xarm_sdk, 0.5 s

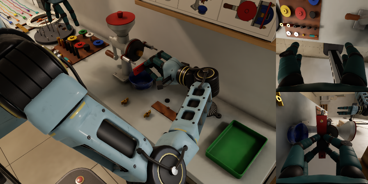R 475 -149 138, 11 98 -18, 2 18 98, 7, tips 19 -12 130, 19 11 130, -19 11 130, -19 -11 130. L 417 252 223, 0 0 -100, 0 -100 0, 112, tips 19 66 131, 19 -66 131, -19 -66 131, -19 66 131. Base. Camera -2 -539 595, 52 51 -69, 64 -76 -8
right.set_servo_cartesian([475.1, -148.7, 138.2, 100.6, 0.0, 173.6])
right.set_gripper_position(51)
right.move_thumb(18.7, -11.7, 129.8)
right.move_index(18.6, 11.1, 130.0)
right.move_middle(-18.6, 11.2, 130.1)
right.move_ring(-18.6, -11.5, 130.3)
left.set_servo_cartesian([417.3, 252.4, 222.7, 179.9, 0.2, 0.0])
left.set_gripper_position(850)
left.move_thumb(18.6, 66.1, 131.0)
left.move_index(18.6, -66.1, 131.0)
left.move_middle(-18.6, -66.1, 131.0)
left.move_ring(-18.6, 66.1, 131.0)
base.move(0.0, 0.0, 0.0)

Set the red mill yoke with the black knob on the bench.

right.set_servo_cartesian([446.1, -154.3, 109.9, 123.8, -0.2, 173.5])
right.set_gripper_position(0)
right.move_thumb(18.7, 0.4, 124.0)
right.move_index(18.6, -9.7, 119.1)
right.move_middle(-18.6, -9.6, 119.1)
right.move_ring(-18.6, 9.6, 119.2)
left.set_servo_cartesian([417.1, 252.7, 222.8, 180.0, 0.1, 0.0])
base.move(0.0, 0.1, 0.0)
